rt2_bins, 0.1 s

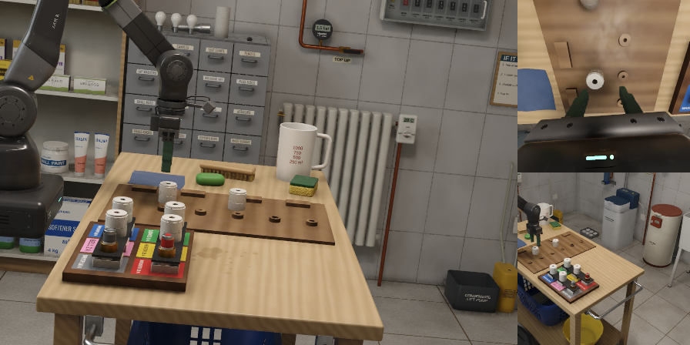R 423 4 956, 0 -1 -100, 1 -100 1, 58. Base. Camera 502 -1957 1447, 7 97 -24, 99 -4 10

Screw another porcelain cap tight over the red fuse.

0 129 131 123 128 126 133 122 128 128 128
